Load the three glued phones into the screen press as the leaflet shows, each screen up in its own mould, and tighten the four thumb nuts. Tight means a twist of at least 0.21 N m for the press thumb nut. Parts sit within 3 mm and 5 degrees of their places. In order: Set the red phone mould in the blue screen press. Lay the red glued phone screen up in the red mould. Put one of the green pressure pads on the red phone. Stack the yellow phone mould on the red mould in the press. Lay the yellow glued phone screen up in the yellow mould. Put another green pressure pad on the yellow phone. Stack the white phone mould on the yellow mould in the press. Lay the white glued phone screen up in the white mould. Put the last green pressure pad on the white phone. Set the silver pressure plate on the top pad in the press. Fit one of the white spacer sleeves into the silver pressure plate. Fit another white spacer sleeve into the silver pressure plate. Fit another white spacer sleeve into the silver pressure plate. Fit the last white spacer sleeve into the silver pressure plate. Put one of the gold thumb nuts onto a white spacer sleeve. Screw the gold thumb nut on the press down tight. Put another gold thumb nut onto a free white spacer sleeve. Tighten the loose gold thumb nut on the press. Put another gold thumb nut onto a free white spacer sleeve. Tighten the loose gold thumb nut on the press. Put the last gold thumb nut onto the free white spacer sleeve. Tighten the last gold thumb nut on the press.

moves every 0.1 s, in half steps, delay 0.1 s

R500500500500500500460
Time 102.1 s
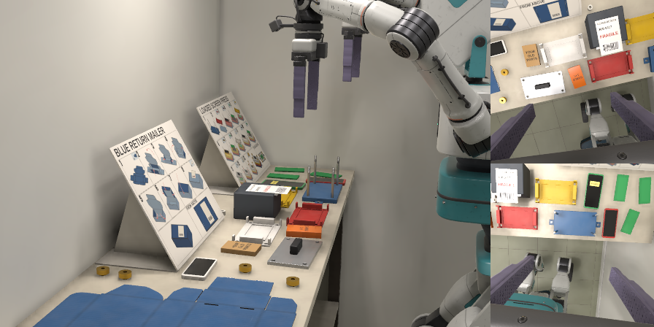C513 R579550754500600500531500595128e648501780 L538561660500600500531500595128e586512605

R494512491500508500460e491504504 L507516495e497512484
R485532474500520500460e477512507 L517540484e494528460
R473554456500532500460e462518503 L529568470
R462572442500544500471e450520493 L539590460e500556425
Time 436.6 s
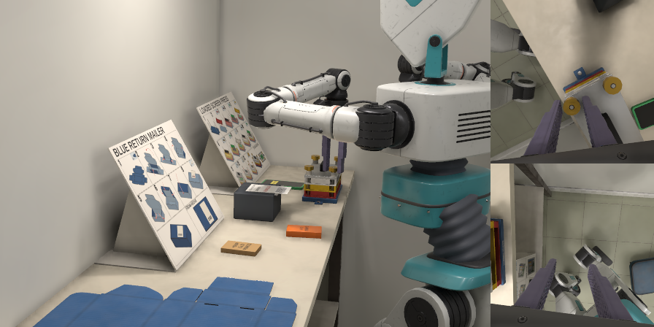C513 R622606752500600500595500470054e686551789 L567616740500600500416500555035e514564689

L500500500500388500500
L500500500500386500500
L500500500500386500500e499490498
L500500500500386500500
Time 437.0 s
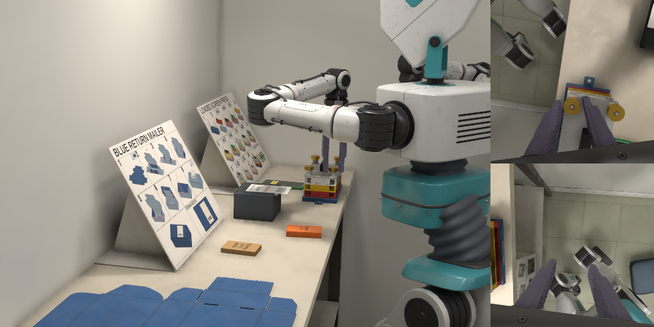C513 R622605752500600500595500470054e686552789 L567616740500600500402500481035e514562688

L500500500500386500500
L500502500500386500500e498488496
L500500500500386500500
L500500500500386500500
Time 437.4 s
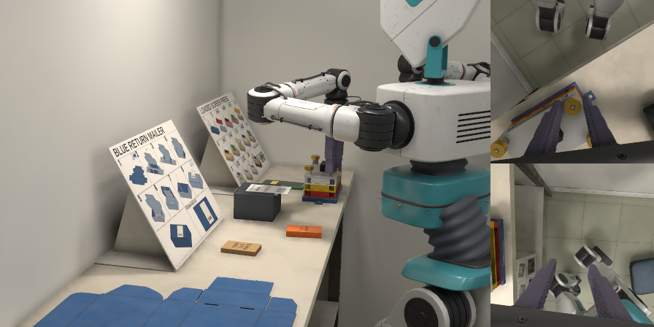C513 R622606752500600500595500470054e686552789 L567617740500600500450500413035e514560688

L500500500500386500500
L500500500500386500500
L500500500500386500500e502484499
L500500500500386500500
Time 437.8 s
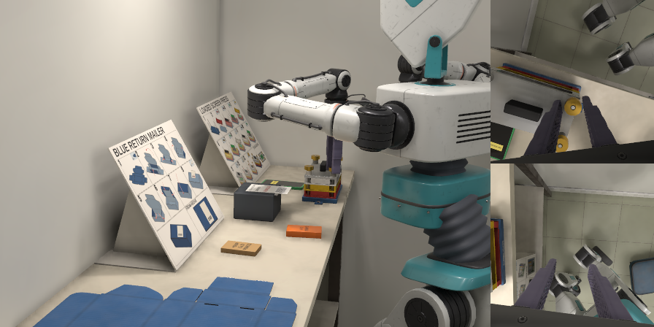C513 R622605752500600500595500470054e686552789 L567616740500600500533500406035e514559688

L500498500500386500500
L500500500500386500500
L500500500500386500500e501484497
L500500500502386499500
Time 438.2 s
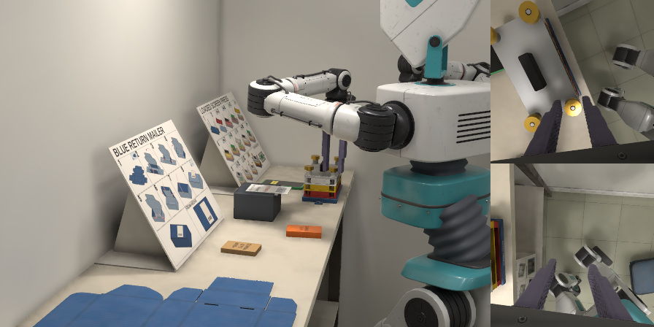C513 R622605752500600500595500470054e686552789 L567616740499600500593501463035e514556688

L499500498502386499500
L500500500499386498500
L500500500499386498500e501486497
L500500500500394500481
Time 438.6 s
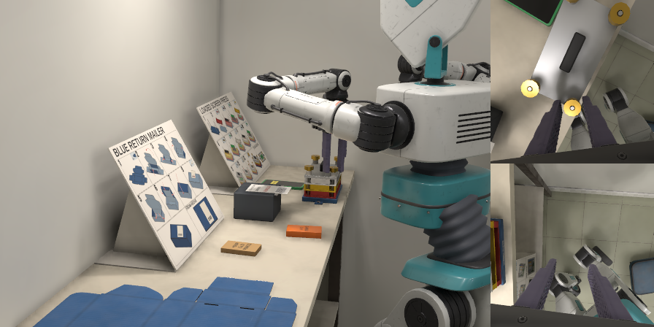C513 R622605752500600500595500470054e686552789 L567616740500600500589500546035e514553687

L500500500500434500500
L500500500500476500500
hold
hold
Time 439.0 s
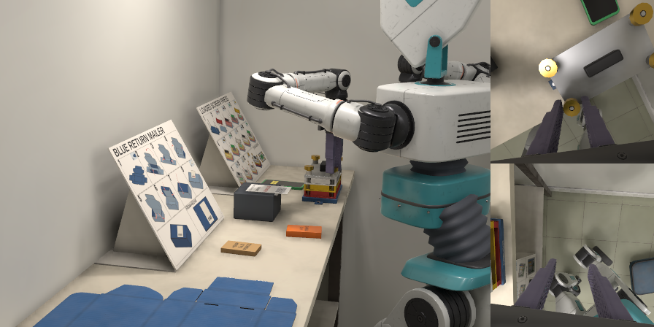C513 R622605752500600500595500470054e686552789 L567616740500600500555500583026e514551687

hold
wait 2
L501500502502544499500
L501500502500590500500
L500500500500608500500e498510501
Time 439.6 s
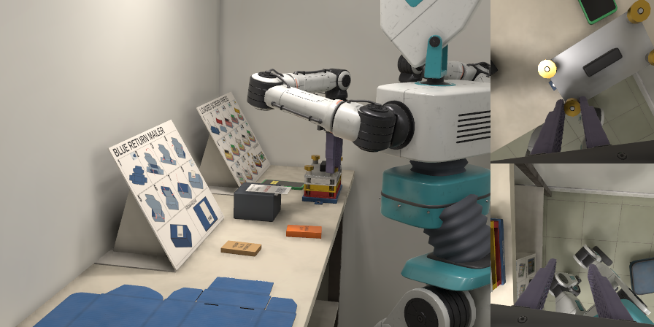C513 R622605752500600500595500470054e686552789 L567616740500600500565500576025e514552687

L500500500500608500500
L500500500500608500500
L500500500500608500500
L500500500500608500500e497510499
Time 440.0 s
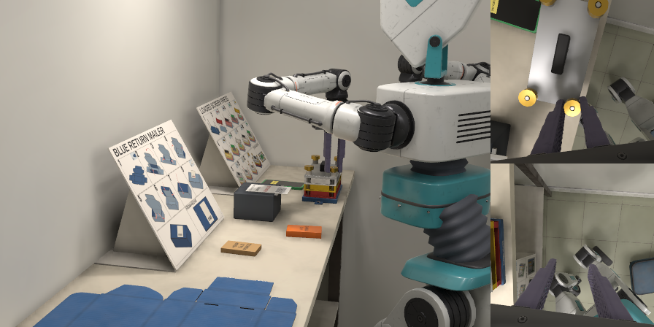C513 R622605752500600500595500470054e686552789 L567616740500600500600500505025e514555687

L500500500500608500500
L500500500500608500500
L498500501500608500500e501504502
L498500501500608500500
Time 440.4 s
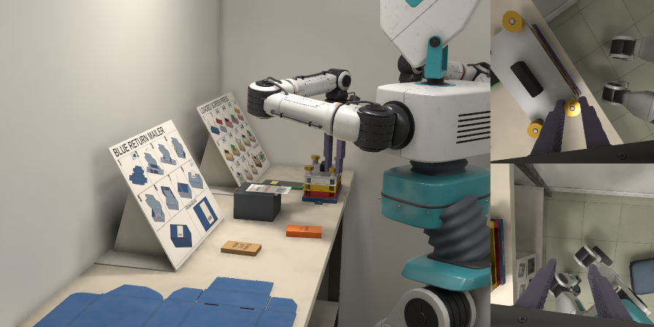C513 R622606752500600500595500470054e686552789 L568617740500600500579500439025e514558688

L498500501500608500500
L498500501500608500500
L498500501500608500500
L498500501501608502500
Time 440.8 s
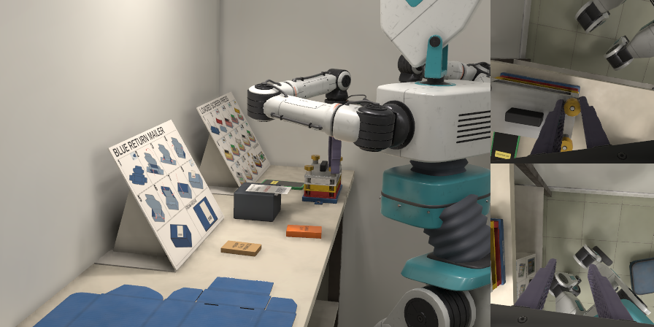C513 R622605752500600500595500470054e686552789 L568617740500600500500500400025e514559688

L496500502501608502500e500502500
L497500503500608500500
L497500503501600502500
L497500503501564502500
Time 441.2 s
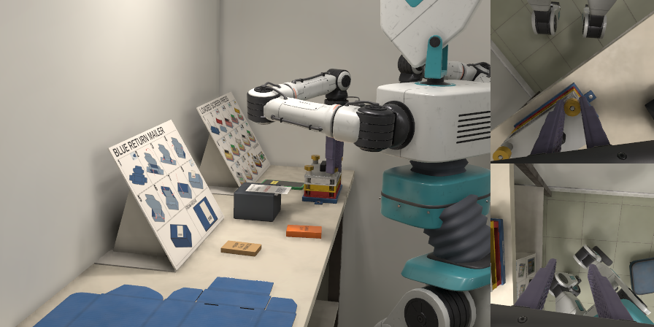C513 R622606752500600500595500470054e686552789 L568617739500600500435500424025e514561688

hold
L499500503
hold
L499500503500510500500
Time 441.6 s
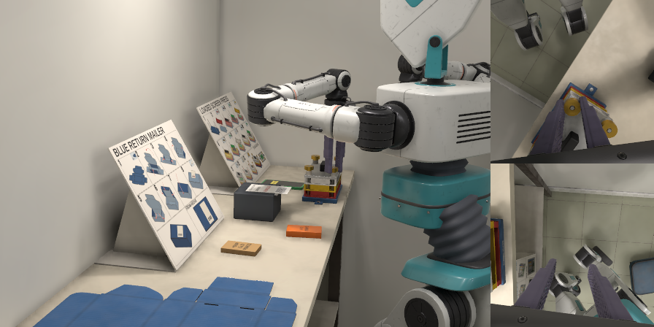C513 R622605752500600500595500470054e686552789 L567617739500600500412500453026e514562688

L499500503500552500500
L499500503502586499500e500502500
L500500500500566500500
L499500498500528500500
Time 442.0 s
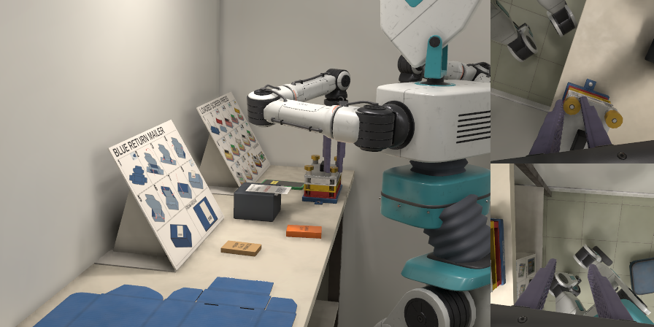C513 R622605752500600500595500470054e686552789 L567617740500600500401500483028e514562688

hold
hold
L500500500500500500510
L500500500500500500508
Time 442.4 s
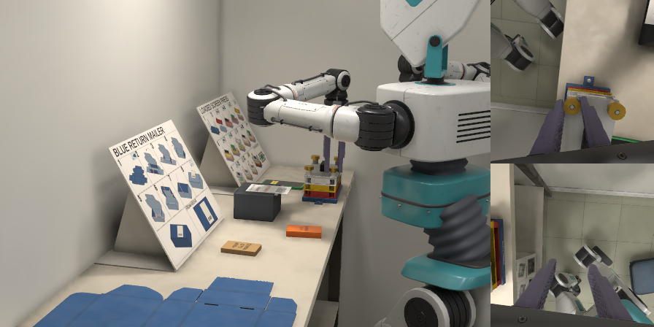C513 R622606752500600500595500470054e686551789 L567617740500600500400500496027e514562688

hold
hold
hold
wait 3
L497474497
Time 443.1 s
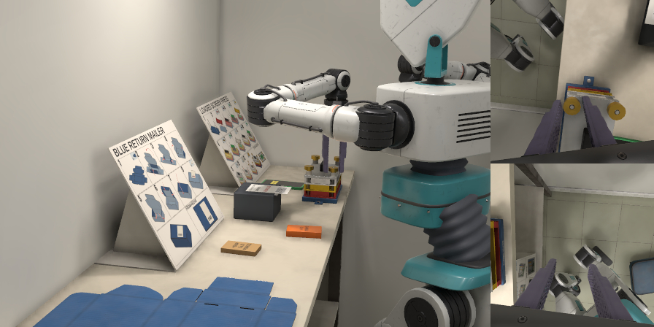C513 R622605752500600500595500470054e686551789 L567617740500600500400500496035e514562688

L489446490e497456488
L466434469e479442457
L443438447500500500535e466446430
L429448433e459468413
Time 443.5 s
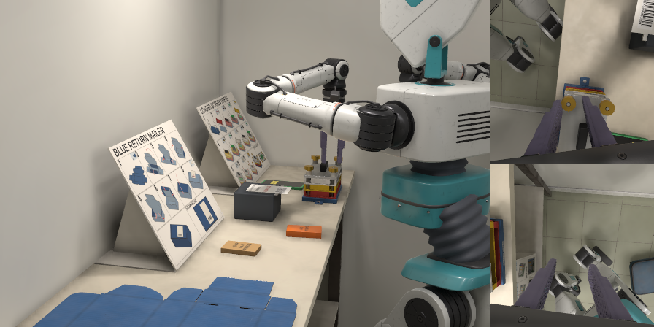C513 R622606752500600500595500470054e686552789 L564607737500600500400500496035e512555684

L426458432e466472410
L441470447e476472423
L461480463e488482448
L481490482
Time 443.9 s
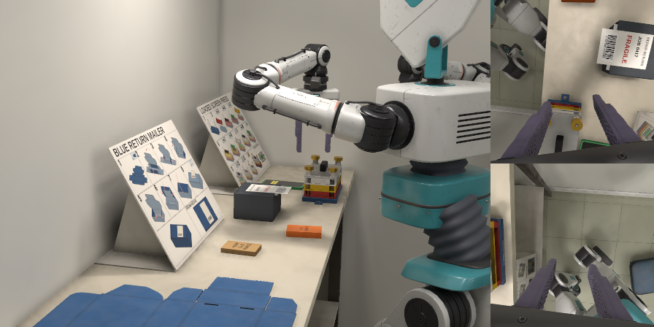C513 R622606752500600500595500470054e686552789 L550598725500600501400500496070e504548665

L493498494
hold
hold
hold
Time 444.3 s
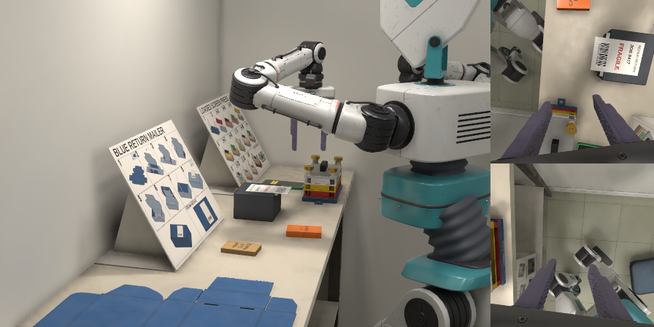C513 R622606752500600500595500470054e686552789 L547597721500600500400500496070e504547662

hold
hold
hold
hold
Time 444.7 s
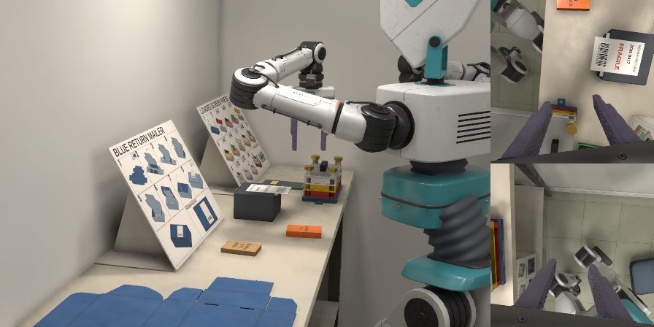C513 R622605752500600500595500470054e686552789 L547597721500600500400500496070e504547662

hold
hold
hold
hold
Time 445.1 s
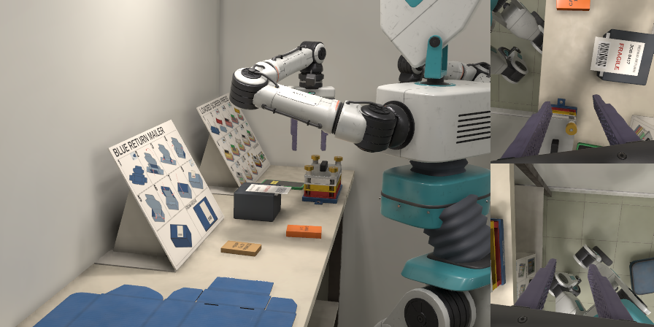C513 R622605752500600500595500470054e686552789 L547597721500600500400500496070e504547662

done
